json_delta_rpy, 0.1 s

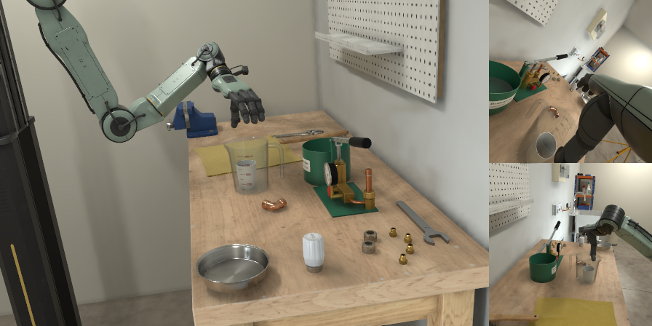R 566 -58 190, 8 -28 -96, 29 -91 29, 115, tips 19 -41 128, 27 152 129, 5 152 131, -16 152 127. Camera 439 -1444 564, 7 94 -33, 99 -11 -9

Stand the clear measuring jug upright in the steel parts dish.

{"arm": {"position": {"x": 0.0, "y": 0.0, "z": -13.2}, "thumb": {"thumb_x": -0.1, "thumb_y": 4.8, "thumb_z": 2.8}, "index": {"index_x": -0.1, "index_y": -4.3, "index_z": 4.0}, "middle": {"middle_x": 0.0, "middle_y": -3.1, "middle_z": 3.9}, "ring": {"ring_x": 0.2, "ring_y": -3.3, "ring_z": 2.7}}}
